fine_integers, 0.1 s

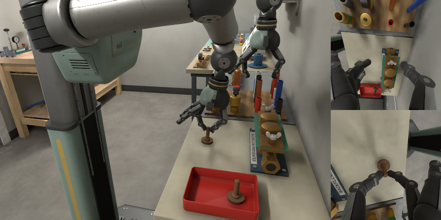R 394 16 59, -17 1 -99, -99 0 17, 8, tips 0 -15 145, 23 97 134, 0 10 146, -23 97 134. L 551 157 209, 0 0 -100, 100 1 0, 69, tips 0 44 145, 23 -102 129, 0 -43 147, -23 -102 129. Base. Camera 483 -725 468, -28 86 -42, 96 28 -5
39352,1570,5944,21309,-21431,-1982,764,0,-1508,14469,2303,9664,13413,0,1026,14607,-2303,9686,13372,55070,15713,20871,22138,22251,20,6908,0,4400,14505,2303,-10235,12939,0,-4278,14668,-2303,-10246,12917,0,0,0

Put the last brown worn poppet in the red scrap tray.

39487,1136,7708,21311,-21432,-1981,0,0,-870,14313,2303,9011,13916,0,106,14293,-2303,9039,13872,55070,15700,20875,22149,22261,43,6985,0,4447,14506,2303,-10173,12924,0,-4316,14670,-2303,-10215,12896,-6,15,2
